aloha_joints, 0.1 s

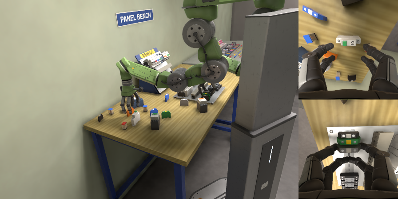R joints -18 -45 73 78 130 135 118, 362 -106 55, 0 -1 -100, 87 50 -1, 48, tips 18 -31 146, 18 34 146, -18 5 139, -18 -4 139. L joints 37 -24 82 49 52 -137 -34, 398 435 100, 0 0 -100, -65 76 0, 73, tips 18 45 146, 18 -44 147, -18 -44 146, -18 44 147. Torso joints 803. Base. Camera -576 737 614, 83 -36 -42, -44 -89 -10
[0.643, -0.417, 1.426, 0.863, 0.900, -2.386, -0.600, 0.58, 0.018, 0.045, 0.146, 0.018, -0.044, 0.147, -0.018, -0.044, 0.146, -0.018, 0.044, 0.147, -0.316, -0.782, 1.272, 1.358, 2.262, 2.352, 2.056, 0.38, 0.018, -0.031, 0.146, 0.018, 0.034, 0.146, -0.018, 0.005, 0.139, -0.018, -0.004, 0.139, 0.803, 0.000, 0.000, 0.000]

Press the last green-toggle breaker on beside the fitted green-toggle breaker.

[0.644, -0.419, 1.427, 0.863, 0.900, -2.386, -0.601, 0.58, 0.018, 0.045, 0.146, 0.018, -0.045, 0.147, -0.018, -0.044, 0.146, -0.018, 0.045, 0.147, -0.323, -0.770, 1.228, 1.372, 2.289, 2.314, 2.089, 0.27, 0.018, 0.015, 0.123, 0.017, -0.030, 0.103, -0.018, -0.028, 0.115, -0.018, 0.028, 0.114, 0.803, 0.000, 0.000, 0.000]
